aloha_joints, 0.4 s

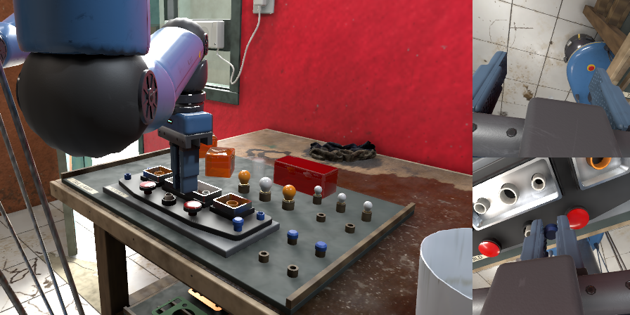R joints -32 -11 113 0 -102 48, 320 -65 77, 0 -1 -100, -27 -96 1, 15. L joints 35 8 104 0 -113 -35, 405 444 146, 0 0 -100, 0 -100 0, 94. Torso joints 710. Base. Camera -122 -510 320, 76 58 -30, 61 -79 3
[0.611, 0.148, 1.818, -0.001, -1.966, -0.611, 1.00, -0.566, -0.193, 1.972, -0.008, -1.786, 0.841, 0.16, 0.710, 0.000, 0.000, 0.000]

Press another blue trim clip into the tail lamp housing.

[0.611, 0.148, 1.818, 0.000, -1.966, -0.611, 1.00, -0.780, -0.008, 1.787, -0.001, -1.776, 1.145, 0.00, 0.710, 0.000, 0.000, 0.000]
